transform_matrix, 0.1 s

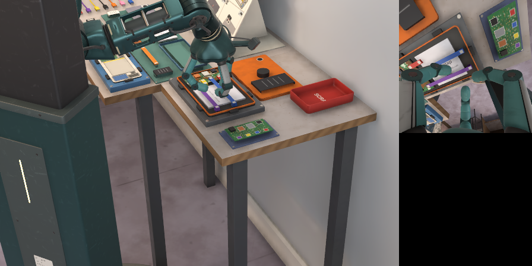R 289 -172 63, 1 0 -100, -99 12 -1, 38, tips 0 -39 145, 19 11 136, -18 11 136. Base. Camera -898 -745 836, 74 38 -56, 44 -90 -4
matrix: -0.118 -0.993 0.008 0.289 -0.993 0.118 -0.001 -0.172 0.000 -0.008 -1.000 0.063; gripper: 0.038; thumb: 0.000 -0.039 0.145; index: 0.019 0.011 0.136; middle: -0.018 0.011 0.136
base: 0.000 0.000 0.000

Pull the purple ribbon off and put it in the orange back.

matrix: -0.176 -0.984 -0.001 0.278 -0.984 0.176 -0.005 -0.169 0.005 0.000 -1.000 0.063; gripper: 0.031; thumb: 0.000 -0.030 0.138; index: 0.017 0.010 0.136; middle: -0.016 0.010 0.137
